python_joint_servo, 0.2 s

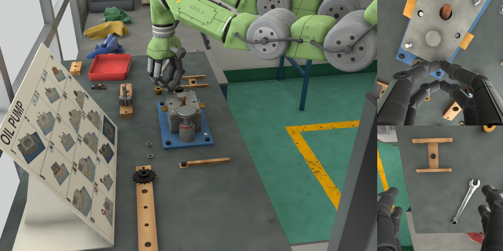R joints 33 -13 92 32 122 145 89, 444 -433 111, 0 0 -100, 100 1 0, 126, tips 18 -74 147, 18 74 146, -18 74 147, -18 -75 147. L joints -40 40 32 33 49 -133 -63, 529 -180 94, 0 0 -100, 89 46 0, 0, tips 18 7 145, 18 -6 146, -18 -5 146, -18 6 146. Torso joints 820. Base. Camera 584 834 606, -10 -84 -54, -99 12 -2
right.servo_j([0.570, -0.229, 1.612, 0.561, 2.131, 2.531, 1.553])
right.gripper.move(0.126)
right.move_thumb(0.018, -0.074, 0.147)
right.move_index(0.018, 0.074, 0.146)
right.move_middle(-0.018, 0.074, 0.147)
right.move_ring(-0.018, -0.075, 0.147)
left.servo_j([-0.697, 0.700, 0.560, 0.579, 0.862, -2.324, -1.106])
left.gripper.move(0.000)
left.move_thumb(0.018, 0.007, 0.145)
left.move_index(0.018, -0.006, 0.146)
left.move_middle(-0.018, -0.005, 0.146)
left.move_ring(-0.018, 0.006, 0.146)
torso.move(0.820)
base.move(0.000, 0.000, 0.000)

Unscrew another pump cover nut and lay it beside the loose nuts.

right.servo_j([0.569, -0.228, 1.612, 0.561, 2.130, 2.531, 1.554])
right.move_thumb(0.018, -0.074, 0.146)
right.move_index(0.018, 0.074, 0.147)
right.move_ring(-0.018, -0.074, 0.147)
left.servo_j([-0.692, 0.696, 0.575, 0.558, 0.853, -2.311, -1.007])
left.move_thumb(0.018, -0.002, 0.141)
left.move_index(0.018, 0.010, 0.138)
left.move_middle(-0.018, 0.010, 0.139)
left.move_ring(-0.018, -0.009, 0.139)
